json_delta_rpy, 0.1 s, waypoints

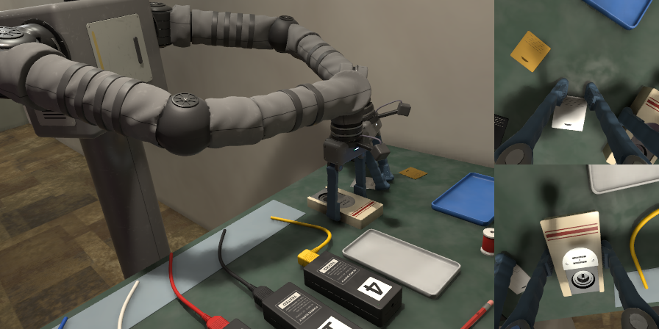R 597 17 20, -2 0 -100, -48 -88 0, 79. L 664 145 18, 30 -4 -95, -14 -99 0, 30. Camera 731 -763 495, -38 83 -41, 92 37 -13

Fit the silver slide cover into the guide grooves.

{"right": {"position": {"x": -0.1, "y": -0.3, "z": 0.8}, "rotation": {"roll": 0.1, "pitch": 0.1, "yaw": 0.3}, "grip": 0.48}, "left": {"position": {"x": -24.7, "y": 0.9, "z": -2.1}, "rotation": {"roll": 0.1, "pitch": 0.4, "yaw": -5.8}}}
